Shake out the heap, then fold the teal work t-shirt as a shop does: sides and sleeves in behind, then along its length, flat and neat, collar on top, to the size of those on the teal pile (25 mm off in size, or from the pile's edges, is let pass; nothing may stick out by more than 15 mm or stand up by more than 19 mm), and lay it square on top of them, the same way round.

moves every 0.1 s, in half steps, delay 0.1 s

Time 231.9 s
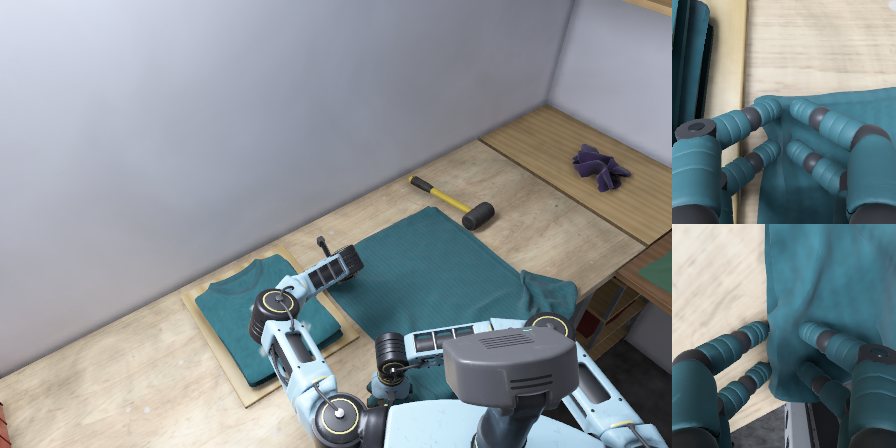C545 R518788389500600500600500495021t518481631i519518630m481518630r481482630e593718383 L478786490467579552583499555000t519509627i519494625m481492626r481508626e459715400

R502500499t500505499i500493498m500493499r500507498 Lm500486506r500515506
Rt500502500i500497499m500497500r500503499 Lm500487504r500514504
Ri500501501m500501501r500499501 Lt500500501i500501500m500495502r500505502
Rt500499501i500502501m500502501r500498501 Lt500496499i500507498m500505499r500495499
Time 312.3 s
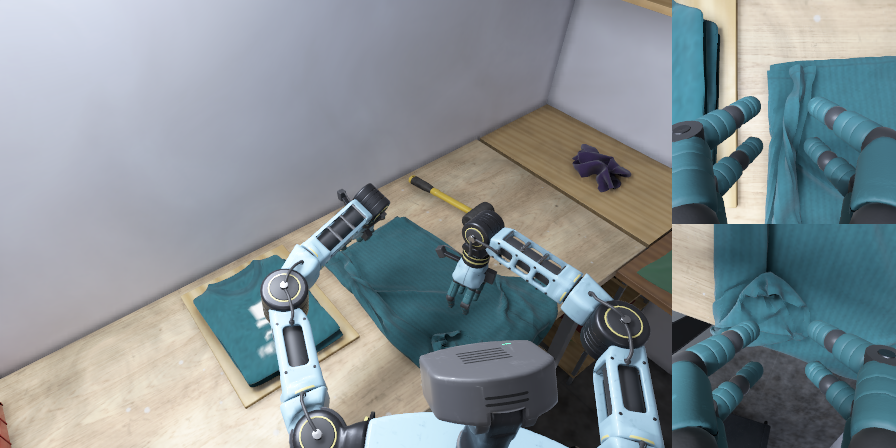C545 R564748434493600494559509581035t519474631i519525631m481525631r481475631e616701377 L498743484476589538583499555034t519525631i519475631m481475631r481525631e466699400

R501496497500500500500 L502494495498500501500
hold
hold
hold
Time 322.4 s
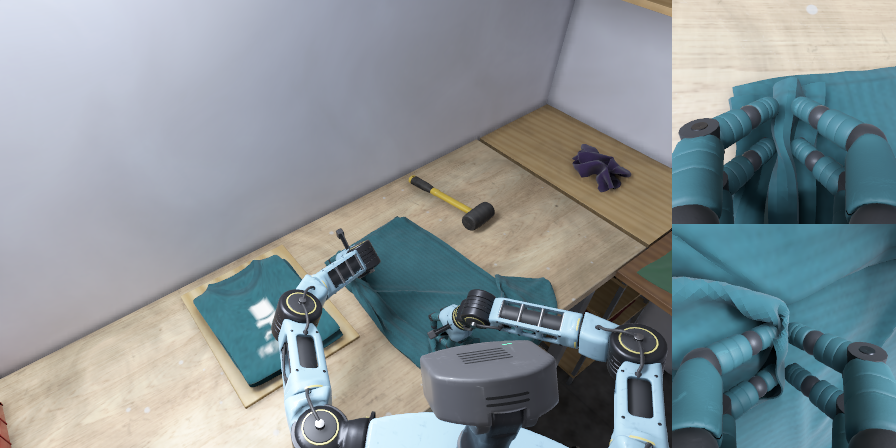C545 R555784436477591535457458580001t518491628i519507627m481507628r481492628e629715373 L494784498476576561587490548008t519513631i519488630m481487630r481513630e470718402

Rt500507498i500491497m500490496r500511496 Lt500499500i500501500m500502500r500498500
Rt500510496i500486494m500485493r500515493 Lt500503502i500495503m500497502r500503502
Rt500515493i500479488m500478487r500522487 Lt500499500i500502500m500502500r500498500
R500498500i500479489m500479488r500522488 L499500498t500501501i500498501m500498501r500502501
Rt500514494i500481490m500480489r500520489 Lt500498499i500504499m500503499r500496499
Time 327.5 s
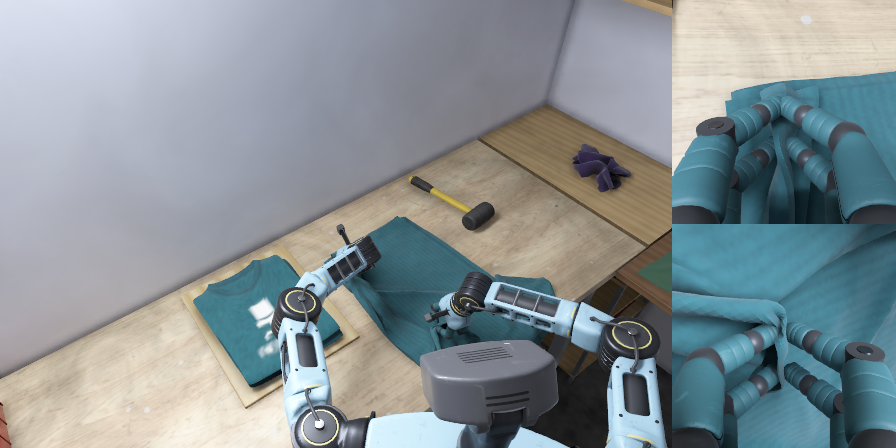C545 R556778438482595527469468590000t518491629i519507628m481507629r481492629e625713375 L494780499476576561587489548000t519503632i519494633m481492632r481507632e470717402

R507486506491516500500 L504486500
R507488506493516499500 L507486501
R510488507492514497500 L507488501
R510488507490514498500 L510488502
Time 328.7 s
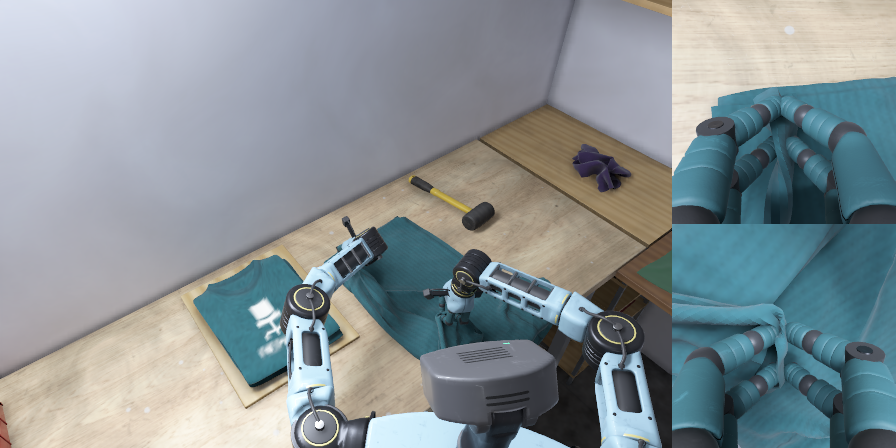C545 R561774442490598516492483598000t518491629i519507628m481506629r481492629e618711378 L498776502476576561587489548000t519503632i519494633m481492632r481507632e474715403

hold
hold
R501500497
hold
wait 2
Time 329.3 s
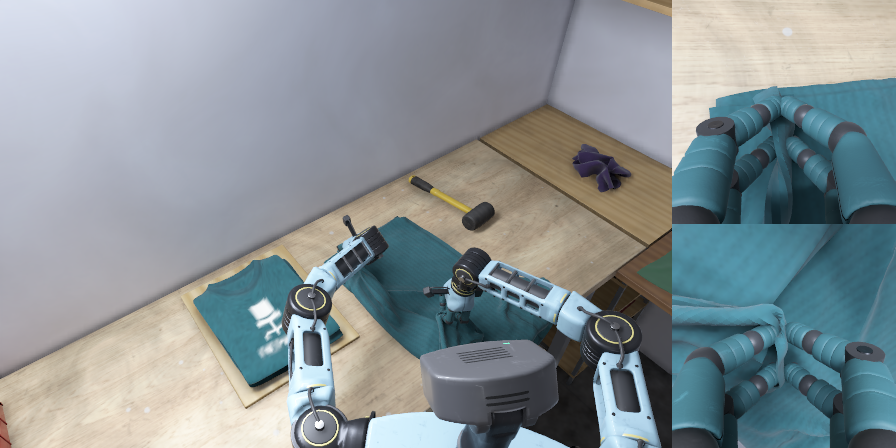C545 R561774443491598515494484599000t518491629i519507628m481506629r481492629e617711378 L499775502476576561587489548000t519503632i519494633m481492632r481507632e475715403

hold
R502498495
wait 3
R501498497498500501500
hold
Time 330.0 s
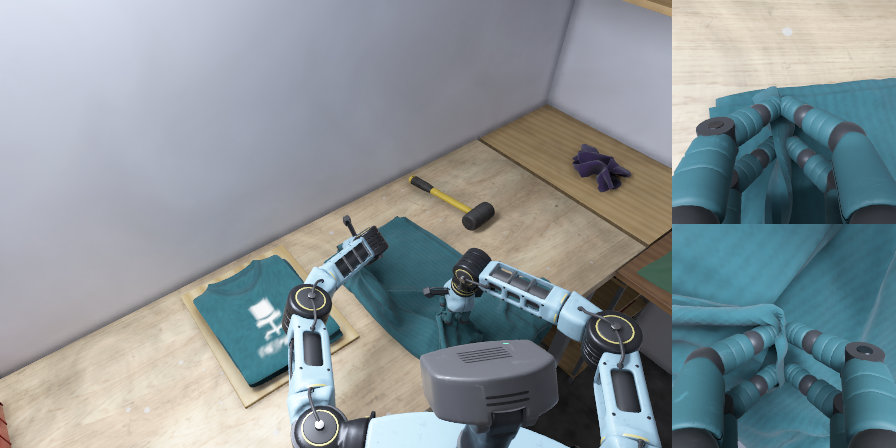C545 R561774443491598515494484599000t518491629i519507628m481506629r481492629e617711378 L499776502476576561587489548000t519503632i519494633m481492632r481507632e475715403

hold
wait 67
R503500497 L503498497
R504500494499500498500
R507502490497502497500 L504500498
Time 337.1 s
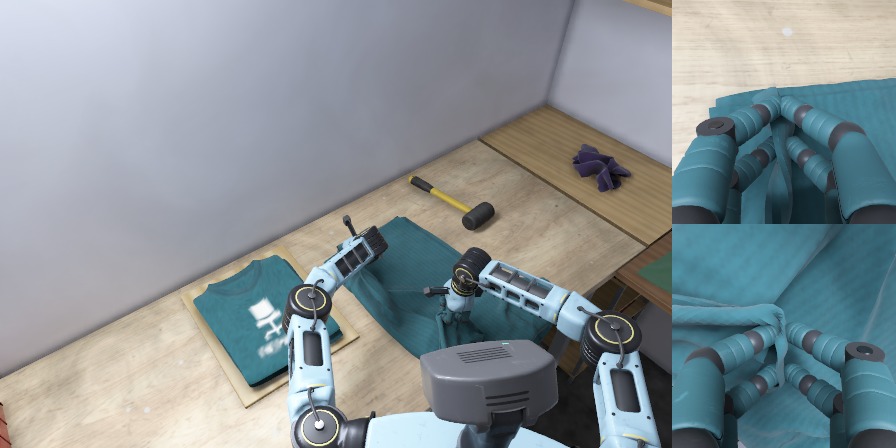C545 R561774443490598515494485599000t518491629i519507628m481506629r481492629e617711378 L499776502476576561587489548000t519503632i519494633m481492632r481507632e475715403

R508502488494502496500 L504500498
R509502485493502494500 L504502500
R510502484491502495500 L504500500
R510502484491502495500 L504500500
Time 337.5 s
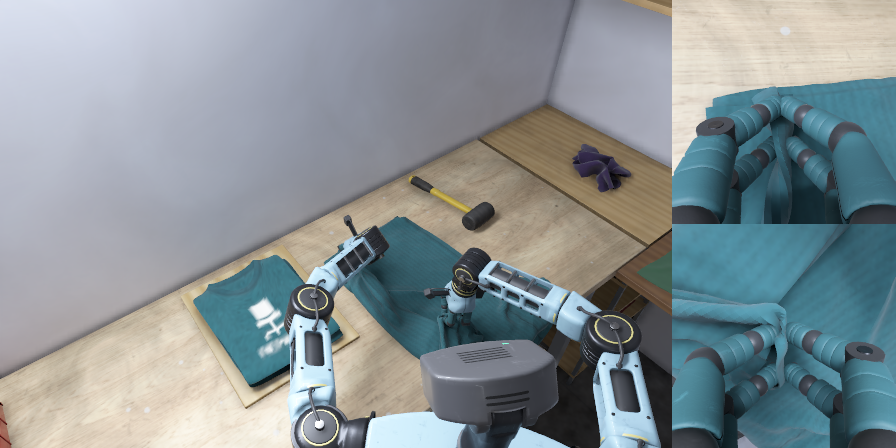C545 R562775441493599511495488599000t518491629i519507628m481506629r481492629e617711378 L499776503476576561587490548000t519503632i519494633m481492632r481507632e476716403

R510502484491502495500 L506500499
R510502484491502495500 L506502499
R510502484491502495500 L506502499
R511504486493502494500 L506500499
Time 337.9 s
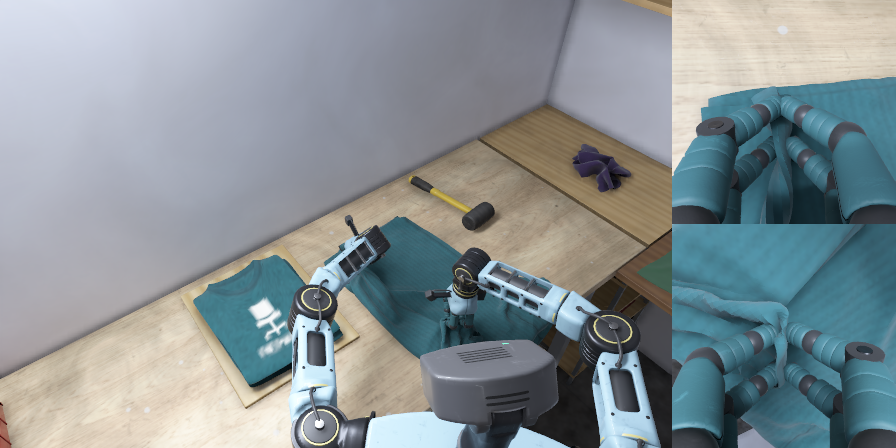C545 R564775438496600506496493600000t518491629i519507628m481506629r481492629e617711378 L500777503476576561587490548000t519503632i519494633m481492632r481507632e478716403

R511504486493502494500 L506500499
R510504484493502494500 L506500499
R510502484492502497500 L506500499
R509502487494500496500
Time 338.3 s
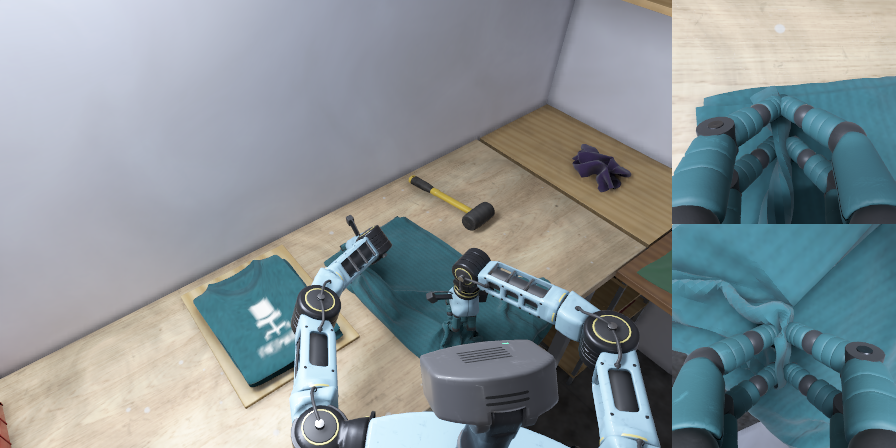C545 R565776436499600502497498600000t518491629i519507628m481506629r481492629e616711378 L501777504476576561587490548000t519503632i519494633m481492632r481507632e480717403

R507502490495500498500 L502498499
hold
hold
hold
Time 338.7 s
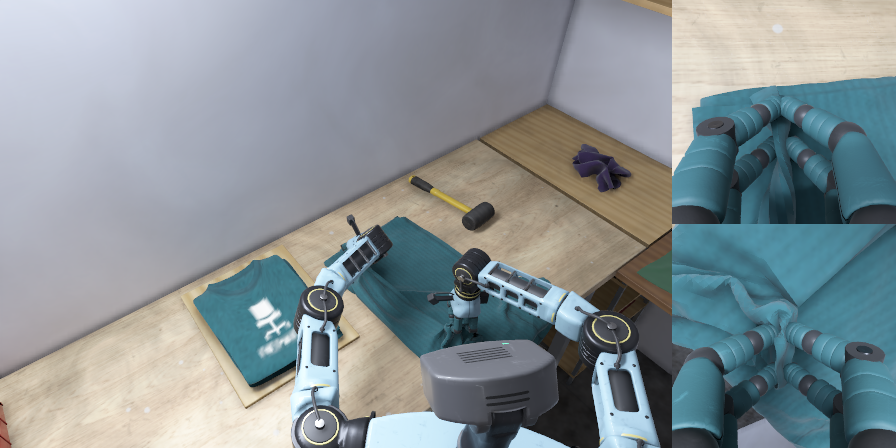C545 R566777435500600499497501600000t518491629i519507628m481506629r481492629e616711378 L501777504476576561587489548000t519503632i519494633m481492632r481507632e481717403

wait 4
L499498494
hold
hold
L500496496
hold
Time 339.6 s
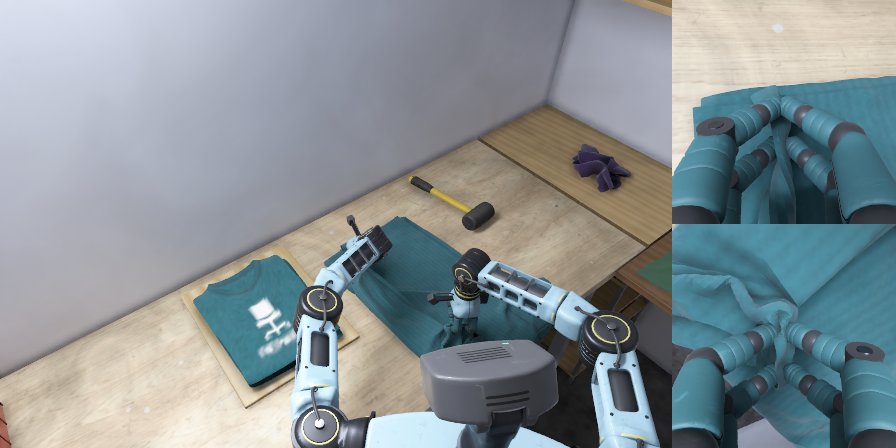C545 R566777435500600499497501600000t518491629i519507628m481506629r481492629e616711378 L501777504476576561587489548000t519503632i519494633m481492632r481507632e480717403

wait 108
L502498495502500499500
R500500500502500499500 L503498497
R500504504504500500500 L505500497504502498500
R498506510506500499500 L506500499
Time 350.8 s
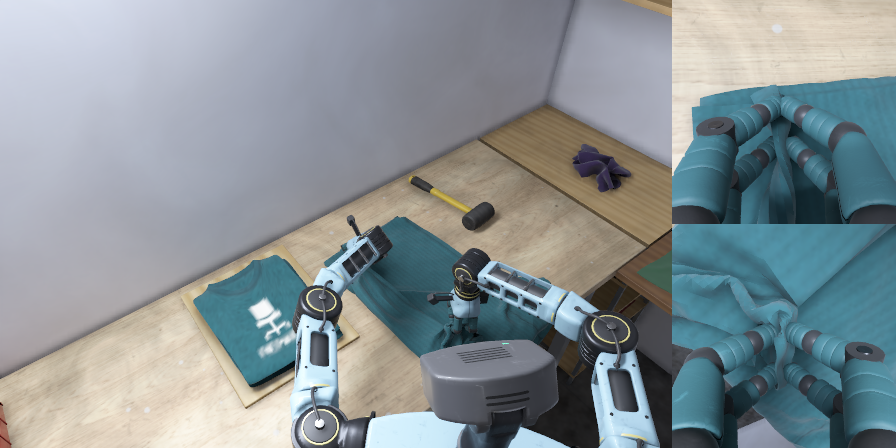C545 R566777435500600500497500600000t518491629i519507628m481506629r481492629e616711378 L501777504476575561587489548000t519503632i519494633m481492632r481507632e480717403

R499508512507502501500 L508502498504504498500
R498510514507502501500 L509504500504504498500
R497510512507500501500 L509504500505504497500
R497512512506500499500 L509506500505504497500
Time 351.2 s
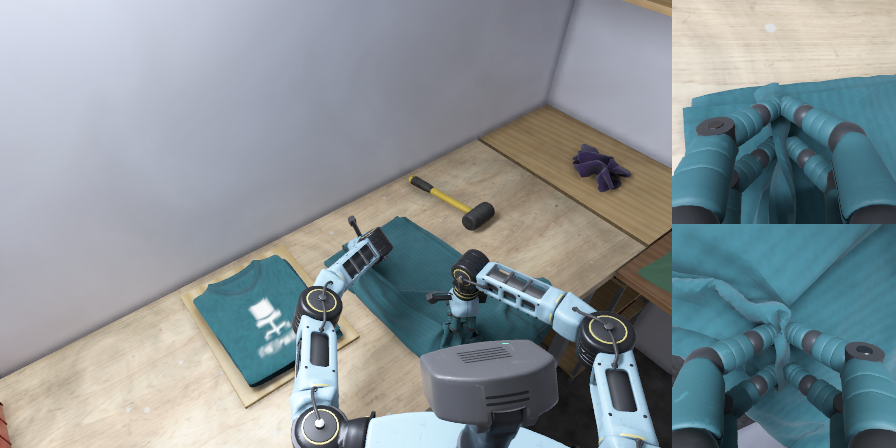C545 R566778438500600503497497600000t518491629i519507628m481506629r481492629e615712378 L503778505478575563588487546000t519503632i519494633m481492632r481507632e480718403

R496512511506500499500 L508506498505504497500
R498512510506500499500 L508508498
R498512510 L508508498504502498500
R498512510503500501500 L509508500
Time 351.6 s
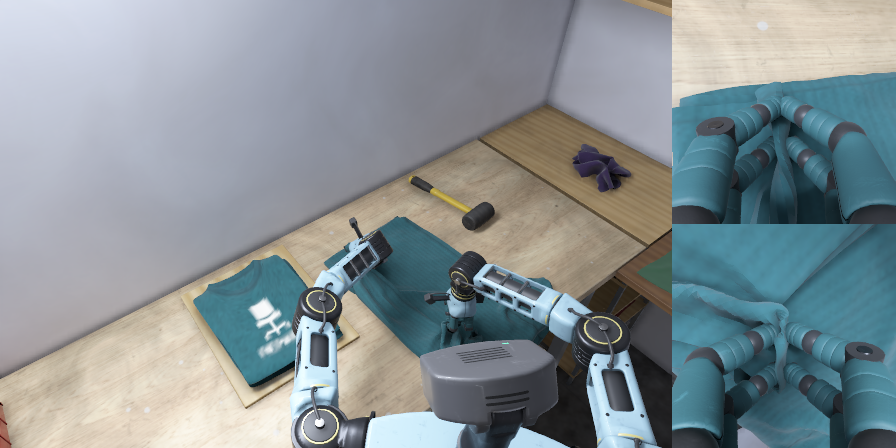C545 R565781440500600506497494600000t518491629i519507628m481506629r481492629e614713379 L504779505481573565589485544000t519503632i519494633m481492632r481507632e480719403

R498514510 L509510500
R497516508 L508510498
R497516508 L510514498
R498514505 L507514497
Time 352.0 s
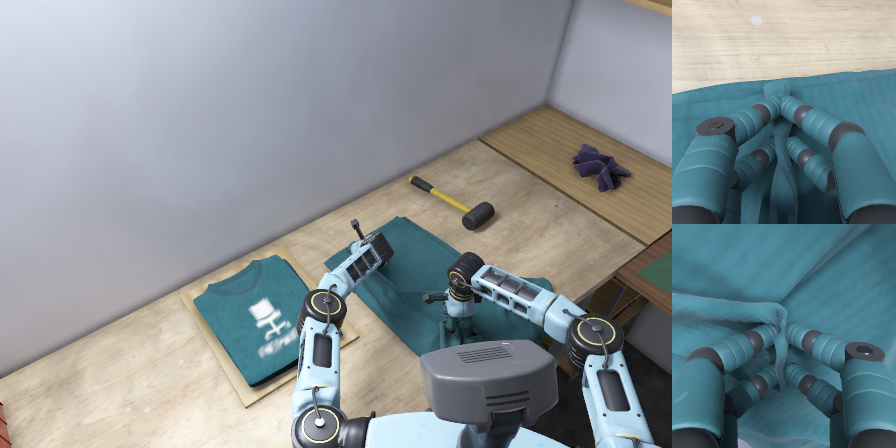C545 R564783442500600507497493600000t518491629i519507628m481506629r481492629e611714379 L506781506481573566589484543000t519503632i519494633m481492632r481507632e482720403

R500512504 L507510497
R501508502 L505506496
R500504500
hold
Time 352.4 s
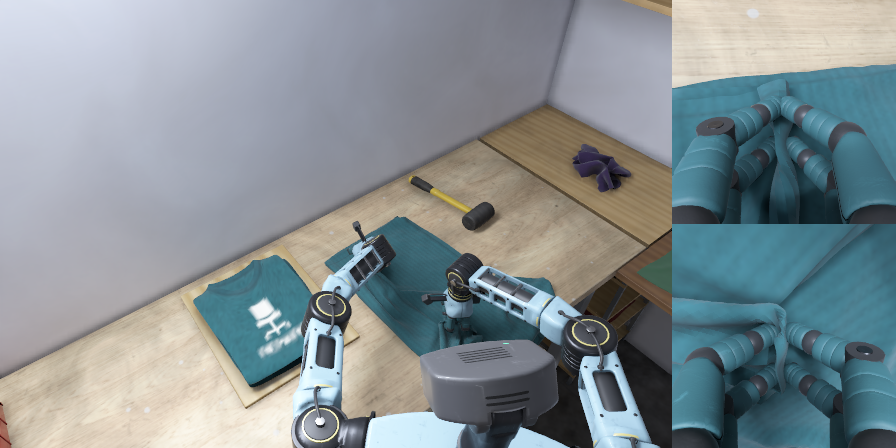C545 R564785444500600507497493600000t518491629i519507628m481506629r481492629e609716379 L506783506481573566589484543000t519503632i519494633m481492632r481507632e485722403

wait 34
Rm500473482 Lt500477485i500535475m500534477r500466476
Rt501519490i500475484m500474483r500527483
Ri500475485m500475484r500526484 L503498497t500475484i500537472m500536474r500464474
R501500497t501518490i500476485 Lm500537474r500463473
hold
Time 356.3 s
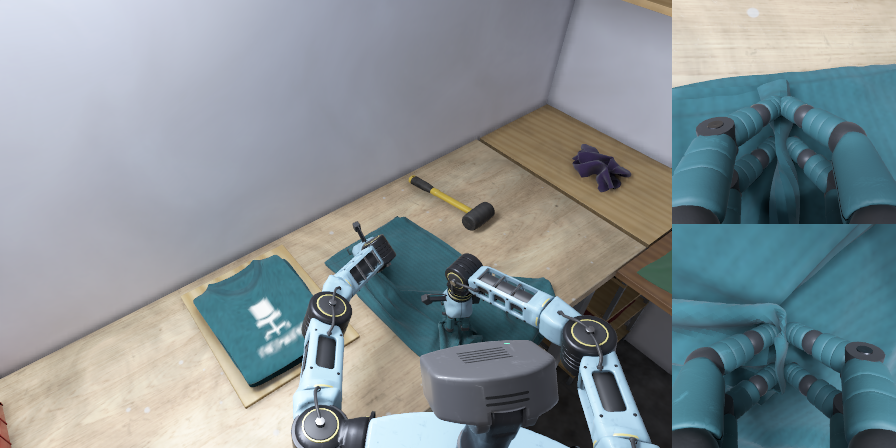C545 R564785444500600507497493600000t518491629i519507628m481506629r481492629e609716379 L506784506481573566589484543000t519503631i519494633m481492632r481507632e485722403

Rt500517491i500476486m500476485r500525485
Ri500477486
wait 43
Rt501516492i500479488m500478487r500523487
Rt501514493i500481490m500481489r500520489 Lt500482489i500529480m500529482r500471481
Rt500513494i500483491m500482490r500519490 Lt500495496i500512492m500513493r500487493
R502498499t500509496i500488494m500487493r500514493 L503498497t500508500i500496498m500497499r500503499
Rt501500500i500499500m500500499r500502499 L505498497501502502500t500506500i500497499m500499499r500501499
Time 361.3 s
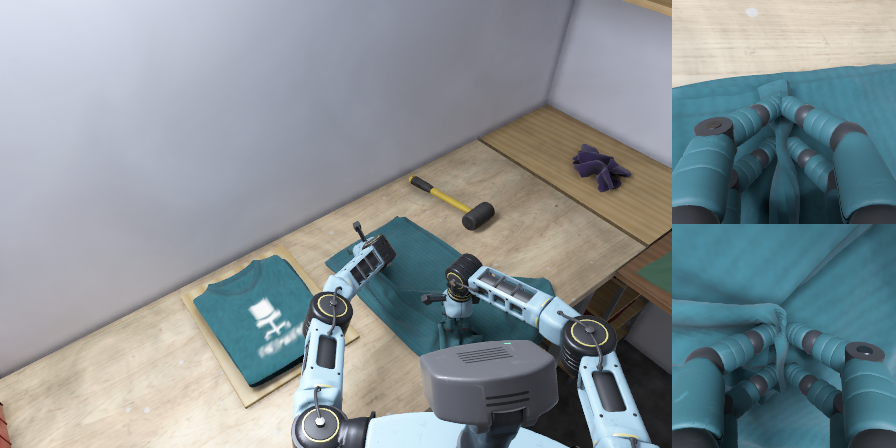C545 R564786444500600507497493600000t518491629i519507628m481507629r481492629e609716379 L507784506481573566589484543000t519504631i519493632m481492632r481508632e485722403

R501500502t500494502i500507503m500508502r500494502 L505498497t500510500i500492500m500493499r500507499
R501500502t500490502i500512503m500512503r500489503 L505498497t500505500i500495500r500506499
R500500504t500490501i500512502m500512502r500489502 L505498497t500507500i500493500m500490499r500509499
R500498504r500492501 L508498498t500505500i500495500m500491500r500505500
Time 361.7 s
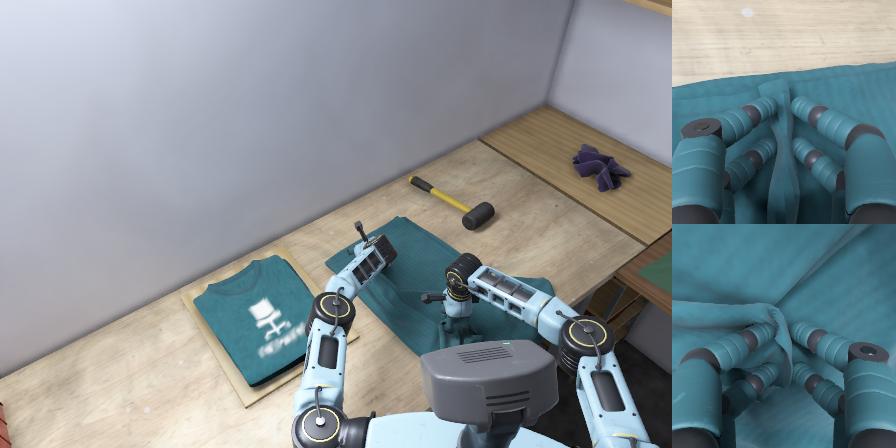C545 R564786445500600507497493600014t518484631i519514631m481514631r481486631e608716379 L508784507481572566589485542010t519513631i519487631m481486631r481514631e487722403

R501498506502500499500t500498500m500504500 L508498498t500505500i500495500m500491500r500504500
R502498508504500500500i500501500 L511498499
R499500512509498500500 L511498499502502499500
R499500516513498500500r500499500 L516498501i500498500r500501500
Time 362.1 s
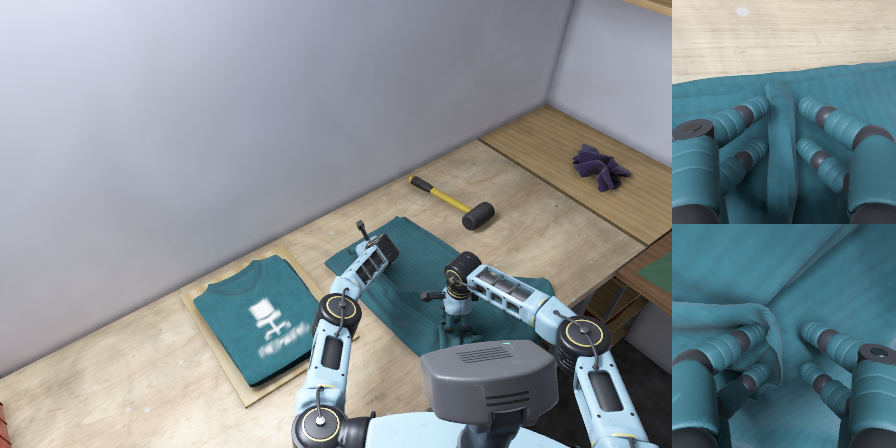C545 R564786446500600508497492600024t518480631i519520631m481520631r481480631e607717379 L509784508481573566589485542020t519519631i519482631m481478630r481518631e490723403

R499498518516500501500 L517496503503504497500i500499500m500499501
R501498522516500501500t500499500i500501500 L517498503t500501500i500499500
R501498522516500501500 L516498501503502497500m500501501
R502498519516500501500m500501500 L515498500503502497500i500499500m500502501r500501500
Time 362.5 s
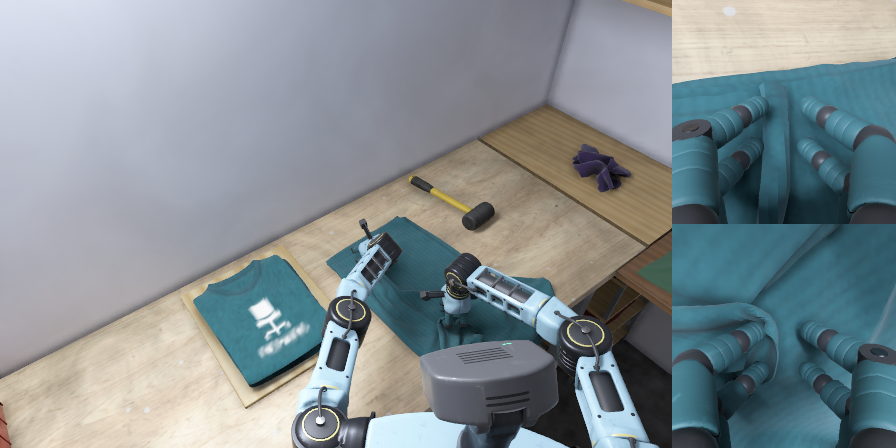C545 R563786450499599516497484599025t518479631i519520631m481520631r481479631e607716379 L512783509483572567590483540022t519519631i519481631m481476631r481519631e495724402

R503496512513500500500 L511496495m500503500
R505492506509500500500t500499500i500501500r500499500 L508494494t500501500i500499500r500501500
R505484502506500499500 L505486491502502499500r500501500
R507474497m500501500 L504478489t500501500i500499500r500501500
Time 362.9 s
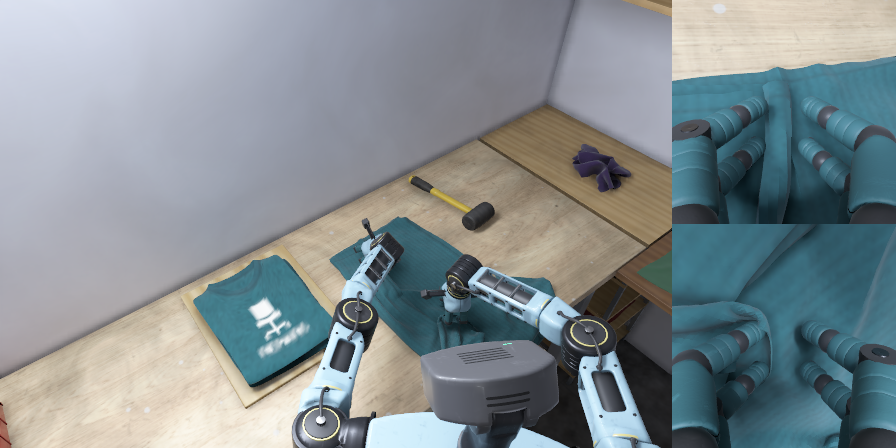C545 R564785453499597523497477597026t518478631i519521631m481521631r481479631e609716379 L514783509485572568590482540024t519520631i519480631m481478631r481520631e498725401

R509464491 L502470486t500501500i500499500r500501500
R510458489 L503466483t500501500i500498500m500499500r500502500
R509458487 L505464482m500499500
R509462487498504501500i500501500r500499500 L506466484r500501500
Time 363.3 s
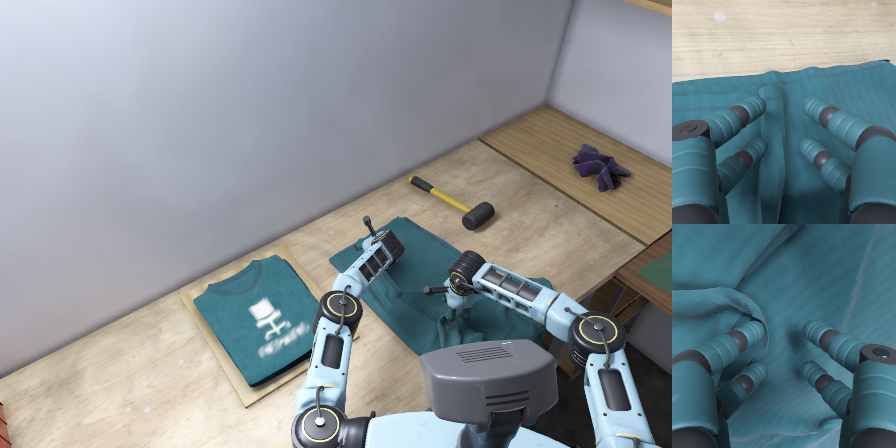C545 R565779452499597524497476597027t518478631i519522631m481522631r481478631e612713379 L515779508485571568590481539026t519521631i519479631m481478631r481521631e490721403

R509468487496516502500 L506472484494498501500
R509472487493528503500m500501500 L508474483489496501500
R510474484491538504500 L506478480485494500500
R510476482491542504500t500499500 L505478478485494500500
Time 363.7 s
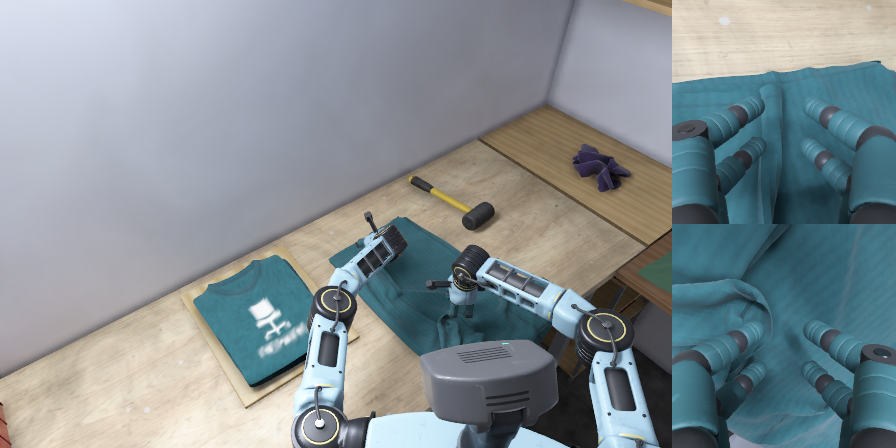C545 R567774450501598522506478597028t518478631i519522631m481522631r481478631e614710378 L516774506484574566590483541027t519522631i519478631m481478631r481522631e488718403

R511478480491544504500 L502478475485494500500
R510480478491544504500i500501500r500499500 L501478473485494500500
R512480477489544505500 L499480470483494501500
R511480475489544505500m500501500 L497480469483494501500
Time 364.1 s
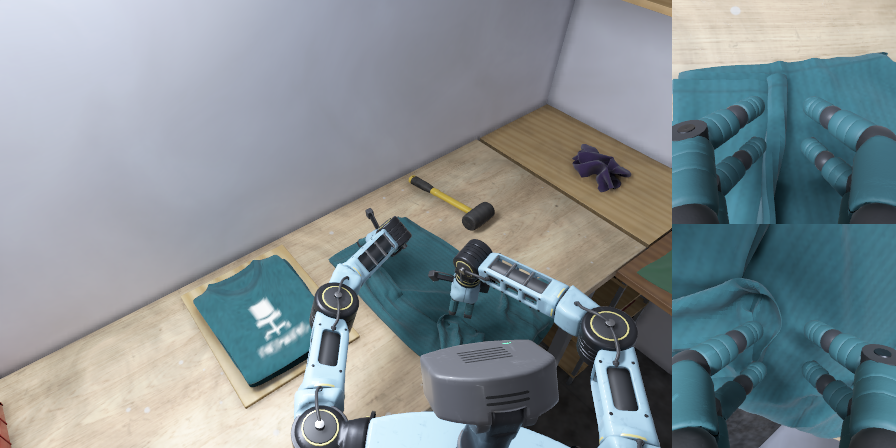C545 R568771447502599516531484594030t518477631i519523631m481523631r481477631e615708378 L516771503482579558588487545027t519522631i519478631m481478631r481522631e489716404

R512482474489544505500 L498480466482494499500
R511482471491544504500t500499500 L495480465483492501500
R513484470491544504500 L494482463483492501500
R512486468491544504500 L494484463485492500500
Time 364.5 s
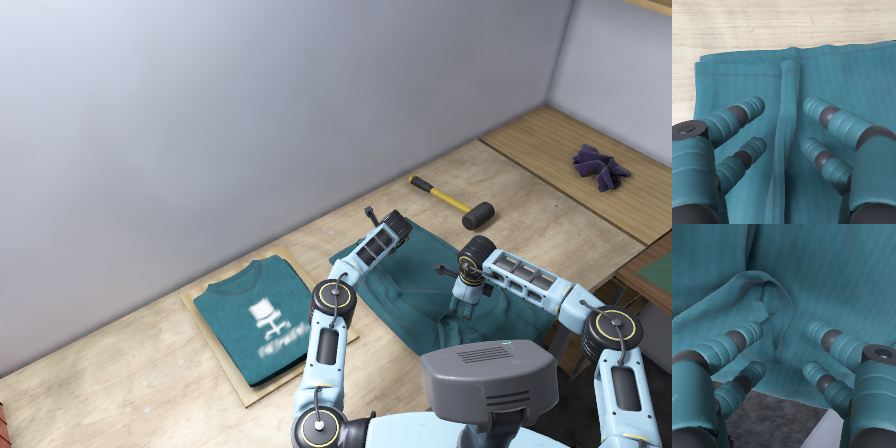C545 R570768443503599510554490583031t518477631i519523631m481523631r481477631e616707378 L515769498480584549586492550027t519522631i519478631m481478631r481522631e488713404

R512488468489542505500 L494484463485494500500
R511490471491538504500i500501500m500501500r500499500 L494486463487494500500
R510492473491534504500 L493490466487496501500
R508494474493528503500 L495492469489496501500
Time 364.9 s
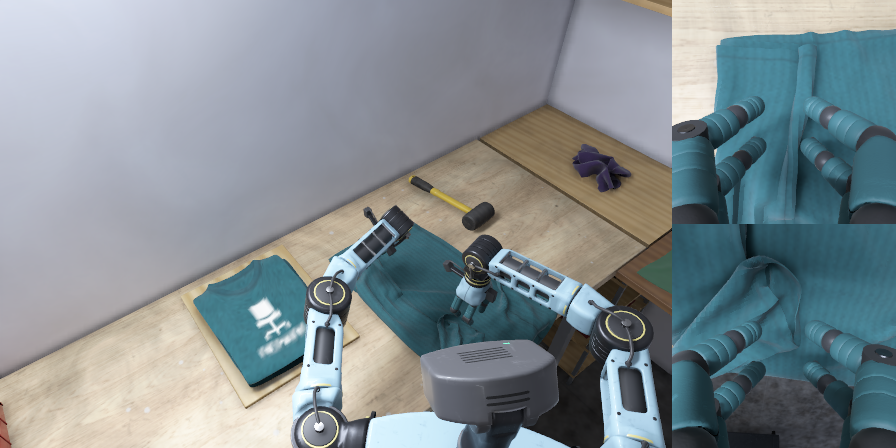C545 R572766438502600504573496568031t518476631i519524631m481524631r481476631e620706377 L514766492478588542585496553027t519522631i519478631m481478631r481522631e486711404

R508496479495522503500 L496494473489496501500
R505498482496518502500 L497494479
R503498488496514502500e500494500 L499496483494498501500
R502498490
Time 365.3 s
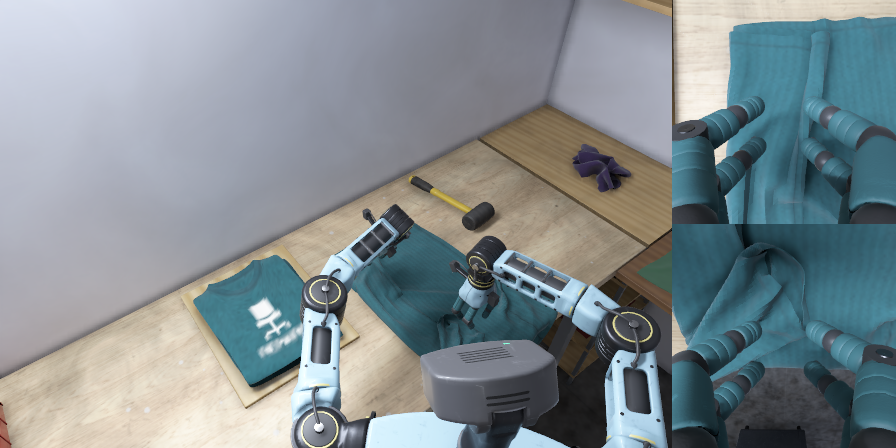C545 R573766435500600501581499558032t518476631i519524631m481524631r481476631e622705376 L514766488477590537584499555027t519522631i519478631m481478631r481522631e484710404

L498498492
R502500495500502500500
hold
hold
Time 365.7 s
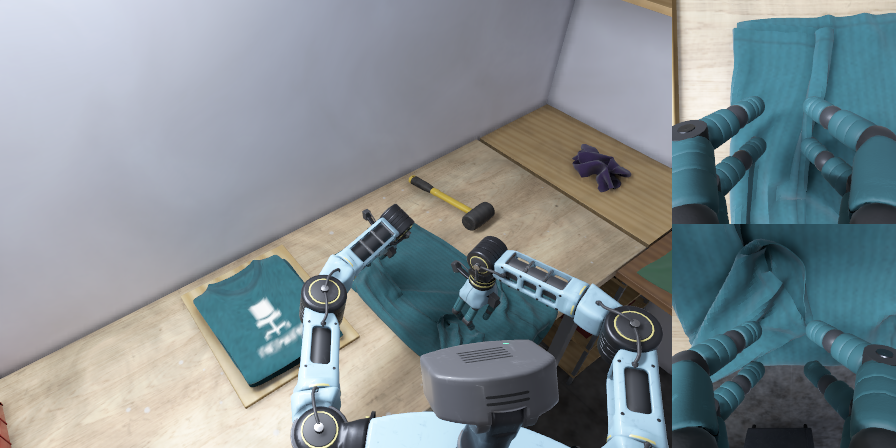C545 R573766434500600500583500556032t518476631i519524631m481524631r481476631e623704376 L513766487476591535583500555027t519522631i519478631m481478631r481522631e484709404

hold
B501498501
B506493504
B513485508
B520476513
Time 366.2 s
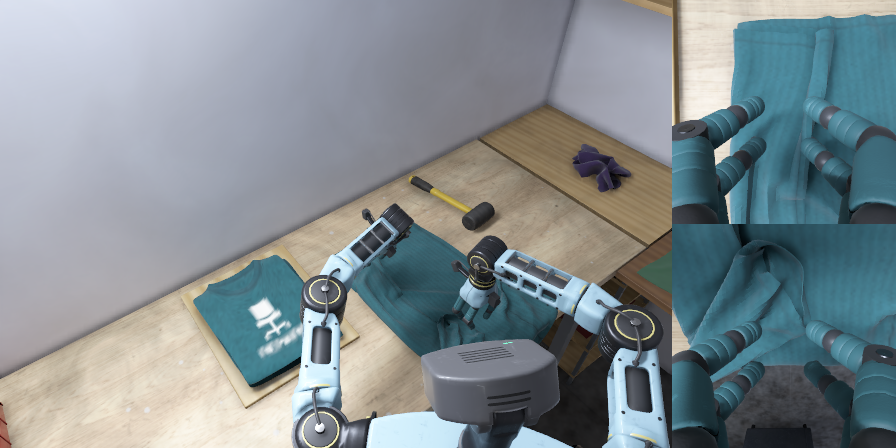C545 R573765435500600500583499556032t518476631i519524631m481524631r481476631e624704377 L513765488476591535583500556027t519522631i519478631m481478631r481522631e485710404

R508502503 B526468517
B532462521
B536456524
B540452527
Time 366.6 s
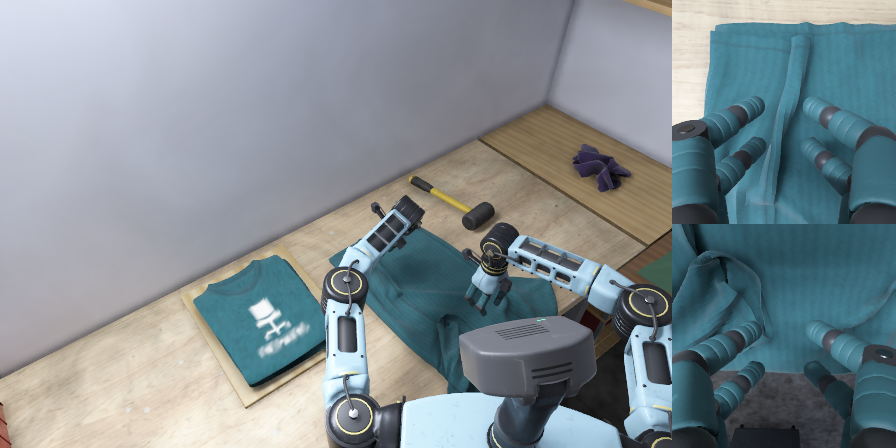C545 R583766446500600500580500561032t518476631i519524631m481524631r481476631e634705389 L521766495474590534580501560027t519522631i519478631m481478631r481522631e495710409

B543449529
B545448529
B545447529
B544448529
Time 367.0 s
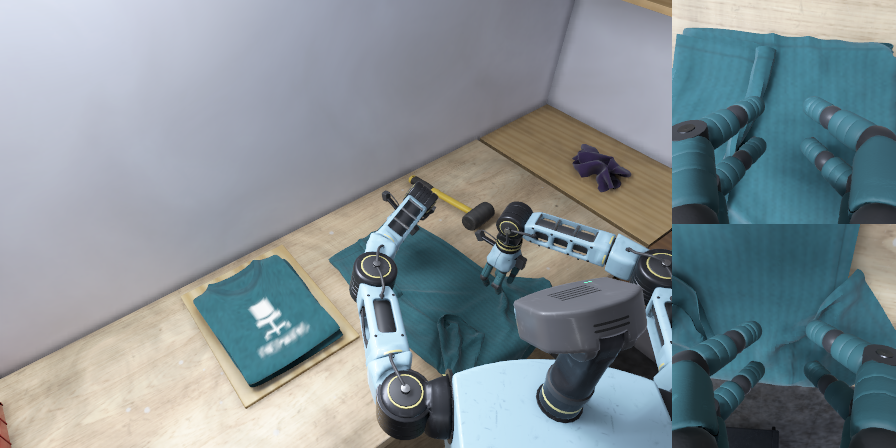C545 R596766463500600500574500567032t518476631i519524631m481524631r481476631e651704410 L529766507471591531575500567027t519522631i519478631m481478631r481522631e510710419

B542450528
B539453526
B535458523
B530464520
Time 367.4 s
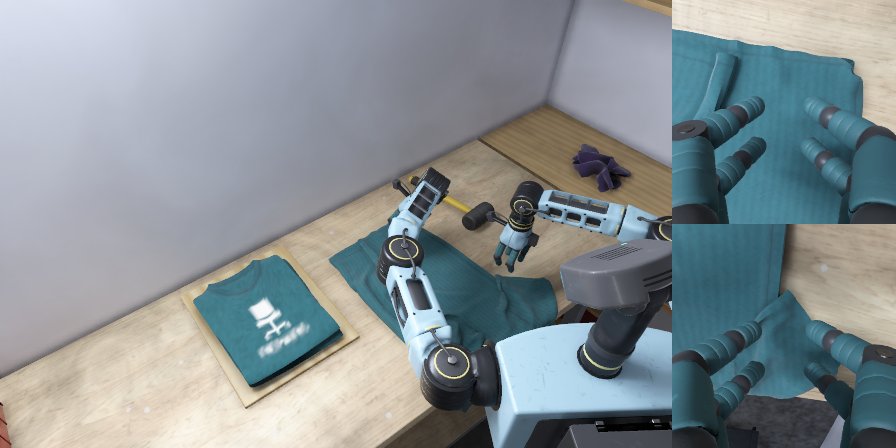C545 R607766480500600500569500573032t518476631i519524631m481524631r481476631e667704432 L537766519469590529569501572027t519522631i519478631m481478631r481522631e525709430

B525471516
B518478512
B511487507
hold
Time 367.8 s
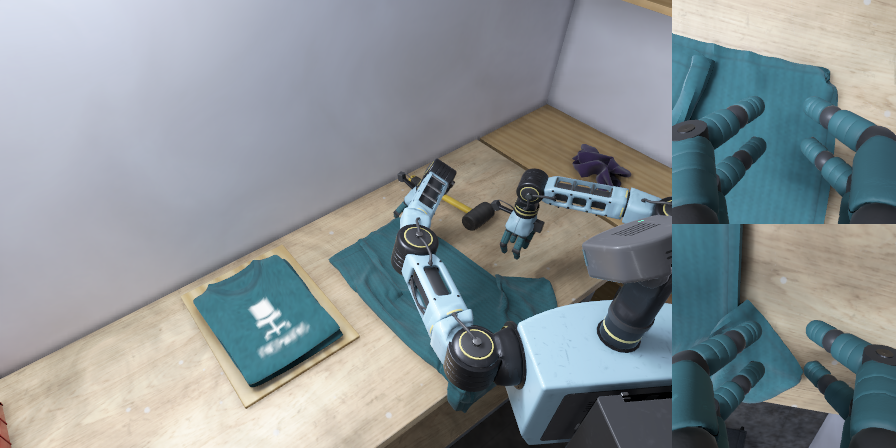C545 R612766490500600500565500576032t518476631i519524631m481524631r481476631e675704446 L541766526467590527566501575027t519522631i519478631m481478631r481522631e533709437

hold
hold
hold
hold
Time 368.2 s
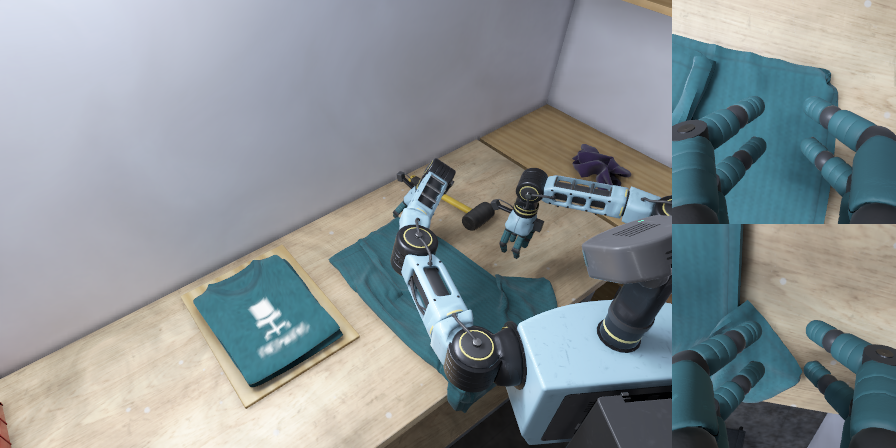C545 R612765490500600500565500576032t518476631i519524631m481524631r481476631e676704448 L540765526468590528566500575027t519522631i519478631m481478631r481522631e534709438

hold
hold
hold
hold
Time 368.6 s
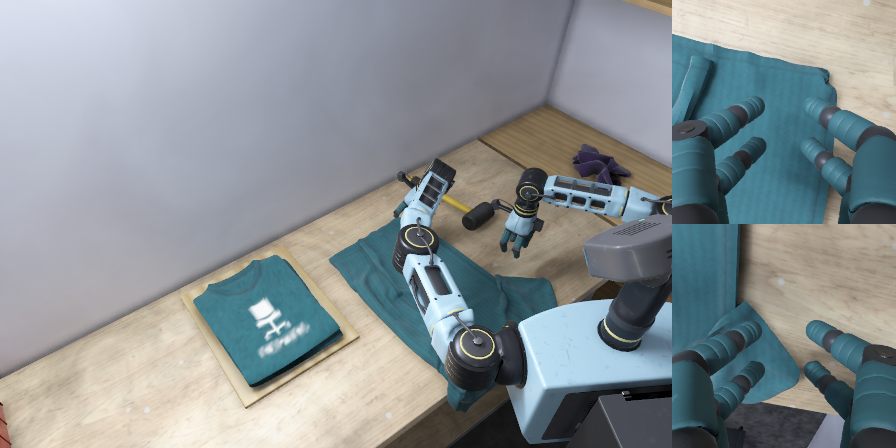C545 R612766491500600500565500576032t518476631i519524631m481524631r481476631e676704448 L541766526468591528566501575027t519522631i519478631m481478631r481522631e534710438

R503498497500502500500 L501500497
R505500496500504500500 Lt500501500
R509500491500508500500 L504502500503502501500
R514500487500512500500t500499500i500501500r500499500 L505504502505502502500r500501500
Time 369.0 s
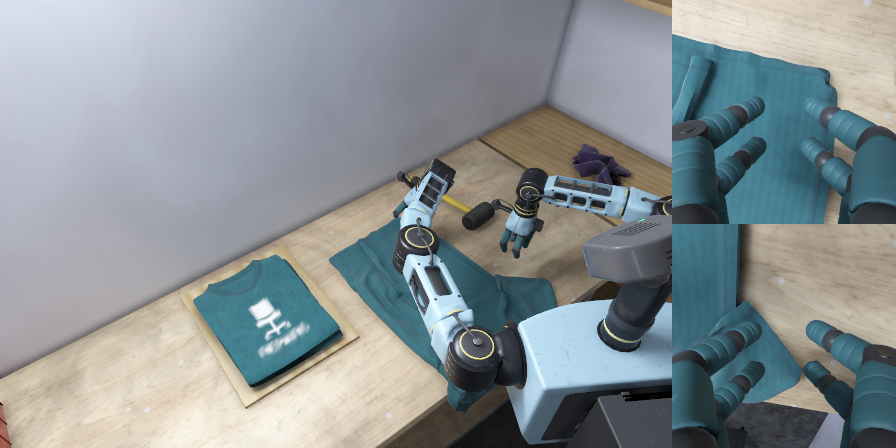C545 R612766490500600500566500575032t518476631i519524631m481524631r481476631e676704448 L541766526468591528566500575028t519522631i519478631m481478631r481522631e534710438

R518500483500518500500 L507506506507504501500
R522500481500522500500 L508510507508504503500i500499500
R524500480500524500500 L510510508510504502500
R526502479500524500500m500501500 L510512508510504502500t500501500m500499500r500501500
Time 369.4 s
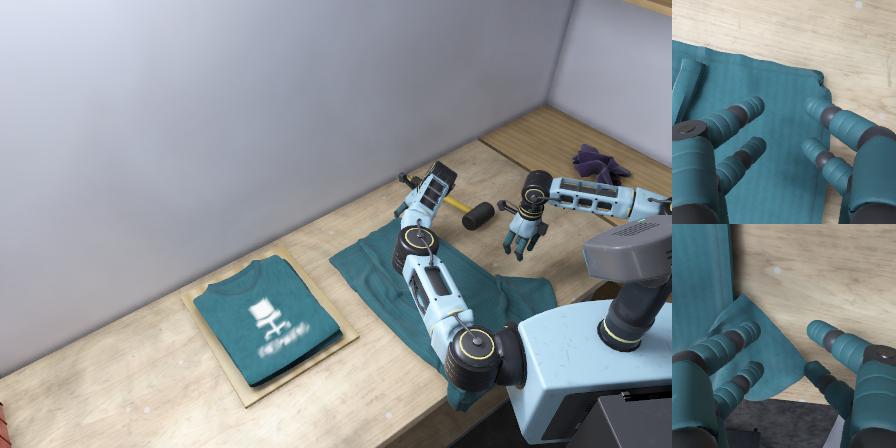C545 R615766488500600500574500568034t518475631i519525631m481524631r481475631e679704447 L542767528467589532567498574029t519523631i519477631m481478631r481523631e534710438

R525504478500526500500 L509512509510504502500
R525504478500526500500t500499500i500501500 L509512509510504502500i500499500
R525504478500526500500 L509510509510504502500m500499500
R526506479499526498500m500501500r500499500 L509510509510506502500t500501500m500499500r500501500
